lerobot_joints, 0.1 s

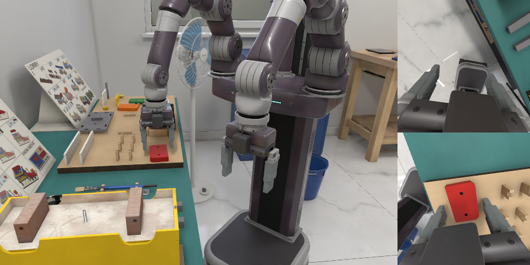R joints 0 28 34 94 0 24 -48, 435 -187 60, 0 0 -100, 74 -67 0, 74. L joints -1 39 15 82 0 44 1, 523 185 125, 0 0 -100, 0 -100 0, 94. Torso joints 708. Base. Camera 1049 458 483, -72 -57 -40, -62 79 1
{"right_j1.pos": -0.4, "right_j2.pos": 27.8, "right_j3.pos": 33.7, "right_j4.pos": 94.2, "right_j5.pos": -0.2, "right_j6.pos": 23.9, "right_j7.pos": -47.5, "right_grip.pos": 79, "left_j1.pos": -0.5, "left_j2.pos": 39.2, "left_j3.pos": 14.6, "left_j4.pos": 82.3, "left_j5.pos": 0.0, "left_j6.pos": 43.9, "left_j7.pos": 0.5, "left_grip.pos": 100, "t1.pos": 707.8, "forward.pos": 0.0, "left.pos": 0.0, "turn_left.pos": 0.0}

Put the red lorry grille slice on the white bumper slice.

{"right_j1.pos": -0.4, "right_j2.pos": 28.3, "right_j3.pos": 34.0, "right_j4.pos": 94.0, "right_j5.pos": -0.1, "right_j6.pos": 23.4, "right_j7.pos": -47.6, "right_grip.pos": 79, "left_j1.pos": -0.5, "left_j2.pos": 39.3, "left_j3.pos": 14.5, "left_j4.pos": 82.2, "left_j5.pos": 0.0, "left_j6.pos": 44.0, "left_j7.pos": 0.5, "left_grip.pos": 100, "t1.pos": 707.7, "forward.pos": 0.0, "left.pos": -0.1, "turn_left.pos": 0.0}
